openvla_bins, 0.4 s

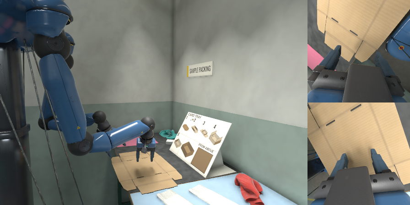R -49 305 1002, -8 89 45, 99 3 13, 65. L -219 278 1097, 38 87 30, -70 49 -52, 94. Base. Camera 462, -1 -100 -10

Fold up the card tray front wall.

124 137 132 141 82 117 163 120 140 88 144 175 125 255 128 128 128
